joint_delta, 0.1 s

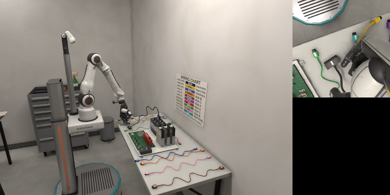R joints -19 12 141 -53 27 -68, 452 -3 75, 50 -66 -56, -24 51 -82, 40, tips 22 24 169, 22 109 171, 9 62 105, -14 57 94, -30 55 84. Torso joints 535. Base. Camera 38 -1599 814, 33 90 -29, 94 -34 -1

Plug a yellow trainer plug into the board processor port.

R473459505547542453501t500500500i500500500m500500499r500500500l501500500 B500500500
